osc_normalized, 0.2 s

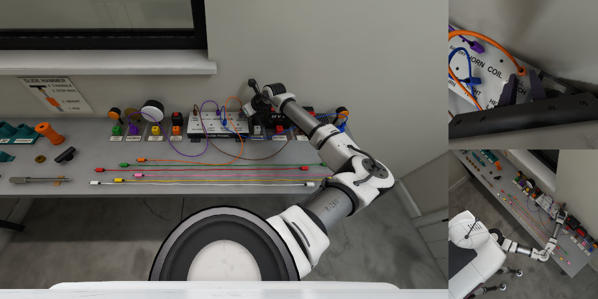R 854 -88 863, 44 36 -82, 64 -77 1, 24. Base. Head 0 55. Camera 243 0 1449, 57 0 -82, 0 -100 0

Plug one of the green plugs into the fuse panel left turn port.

[-0.082, -0.072, 0.202, 0.000, 0.001, 0.014, 0.57, 0.000, 0.000, 0.000, 0.000, 0.000]
